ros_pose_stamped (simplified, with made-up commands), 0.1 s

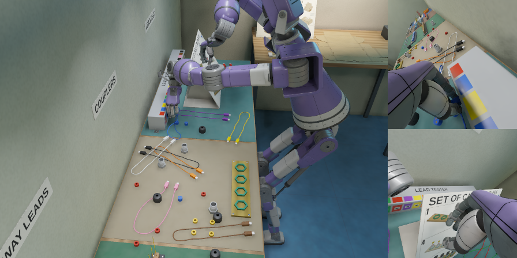R 416 -145 248, 0 0 -100, 64 -77 0, 20, tips 15 29 124, 24 65 126, 6 65 125, -10 40 66. L 569 38 52, -1 -1 -100, 0 -100 1, 5, tips 17 -35 125, 20 -58 127, 4 -52 122, -10 -40 66. Base. Camera 318 1341 966, 9 -79 -60, -99 -11 -1
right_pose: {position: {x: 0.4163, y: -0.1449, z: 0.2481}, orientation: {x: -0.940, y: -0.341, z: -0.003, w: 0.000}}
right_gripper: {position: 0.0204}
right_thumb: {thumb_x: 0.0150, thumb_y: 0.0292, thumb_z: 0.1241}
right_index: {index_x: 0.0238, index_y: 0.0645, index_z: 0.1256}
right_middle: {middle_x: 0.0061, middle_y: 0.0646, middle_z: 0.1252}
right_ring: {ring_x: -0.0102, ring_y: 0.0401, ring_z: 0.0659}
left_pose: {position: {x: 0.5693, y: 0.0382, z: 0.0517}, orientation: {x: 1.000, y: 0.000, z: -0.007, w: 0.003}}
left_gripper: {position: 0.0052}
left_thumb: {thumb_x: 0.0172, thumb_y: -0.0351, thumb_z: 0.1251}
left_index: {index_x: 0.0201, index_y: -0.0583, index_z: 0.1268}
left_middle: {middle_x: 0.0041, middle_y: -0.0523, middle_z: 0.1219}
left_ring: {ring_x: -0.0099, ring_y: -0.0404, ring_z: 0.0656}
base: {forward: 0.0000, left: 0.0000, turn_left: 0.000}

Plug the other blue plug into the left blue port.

right_pose: {position: {x: 0.4174, y: -0.1448, z: 0.2477}, orientation: {x: -0.940, y: -0.341, z: -0.002, w: 0.000}}
right_thumb: {thumb_x: 0.0152, thumb_y: 0.0293, thumb_z: 0.1241}
right_middle: {middle_x: 0.0068, middle_y: 0.0653, middle_z: 0.1256}
right_ring: {ring_x: -0.0102, ring_y: 0.0401, ring_z: 0.0660}
left_pose: {position: {x: 0.5818, y: 0.0397, z: 0.0527}, orientation: {x: 1.000, y: 0.001, z: -0.003, w: 0.003}}
left_gripper: {position: 0.0000}
left_thumb: {thumb_x: 0.0217, thumb_y: -0.0500, thumb_z: 0.1203}
left_index: {index_x: 0.0200, index_y: -0.0497, index_z: 0.1240}
left_middle: {middle_x: 0.0044, middle_y: -0.0485, middle_z: 0.1197}
left_ring: {ring_x: -0.0096, ring_y: -0.0403, ring_z: 0.0649}
base: {forward: 0.0003, left: 0.0000, turn_left: 0.000}
